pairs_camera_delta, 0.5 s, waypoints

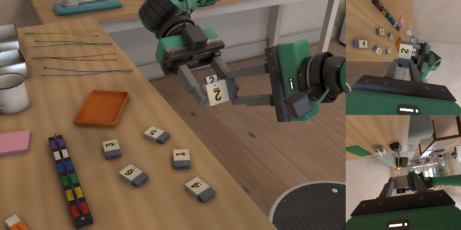R 72 -39 617, 45 78 -44, 87 -27 40, 54. L 107 -46 610, -71 4 70, -22 -96 -17, 34. Camera 545, 0 -83 -56

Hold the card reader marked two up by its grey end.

R: position x=-3 y=-6 z=+3 rotation rx=-0.1 ry=+0.0 rz=-0.1 grip=+16 | L: position x=+0 y=+1 z=+0 rotation rx=-0.1 ry=+0.0 rz=-0.1 grip=-9
